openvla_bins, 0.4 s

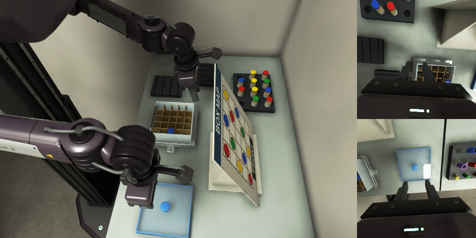R -65 174 579, 5 59 81, -11 81 -58, 46. L 56 -84 806, 24 60 76, -12 80 -59, 32. Base. Camera 708, -5 -59 -80

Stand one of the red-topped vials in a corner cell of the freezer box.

128 128 128 128 128 128 106 196 99 146 128 128 128 75 128 128 128
